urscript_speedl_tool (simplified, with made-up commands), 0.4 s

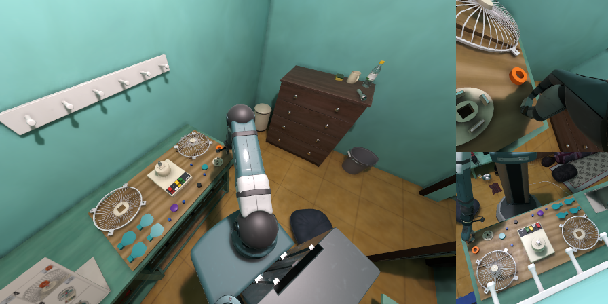R -5 848 716, 3 100 1, -15 0 99, 8, tips 15 30 124, 15 63 125, 7 44 67. Base. Camera 1666, 0 77 64, 100 0 0

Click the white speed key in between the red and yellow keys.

speedl(in_tool([0.162, -0.103, -0.100, -0.01, 0.00, -0.30]), a=5)
rq_move(255)
set_thumb([0.000, 0.000, 0.000])
set_index([0.000, 0.000, 0.000])
set_middle([0.000, 0.000, -0.006])
set_base([0.000, 0.000, 0.000])
